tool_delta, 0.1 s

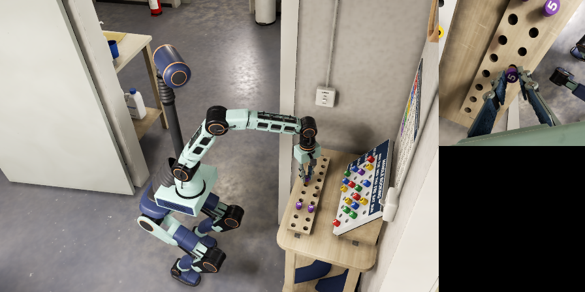R 259 1258 1112, 4 100 -1, -92 3 -38, 24. Base. Camera 2115, -7 68 73, 100 10 0

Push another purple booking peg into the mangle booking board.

R507492458511511500476 B500500500
